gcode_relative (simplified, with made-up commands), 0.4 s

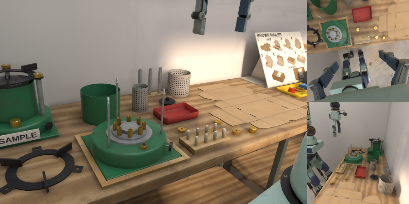R 370 -149 336, 0 0 -100, 0 -100 0, 138. Base. Camera -3 333 398, 73 -57 -39, -60 -80 5

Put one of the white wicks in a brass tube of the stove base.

M100 (base) 60.7 -37.4 -6.5
